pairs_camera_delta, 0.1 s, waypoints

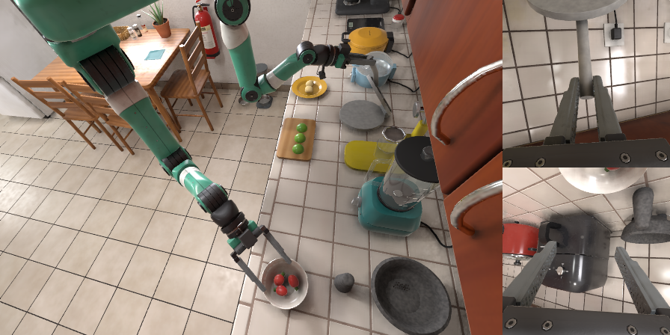R 58 265 586, 64 77 2, 73 -61 29, 80. L 433 -388 843, 99 4 13, -4 -82 57, 17. Base. Camera 823, -14 -56 -82

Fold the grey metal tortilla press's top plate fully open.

R: position x=+1 y=+0 z=-1 rotation rx=+0.0 ry=+0.0 rz=+0.1 | L: position x=+107 y=-27 z=-34 rotation rx=-0.2 ry=+1.2 rz=-0.7 grip=-17 | base forward=+0 left=+0 turn_left=+0.0
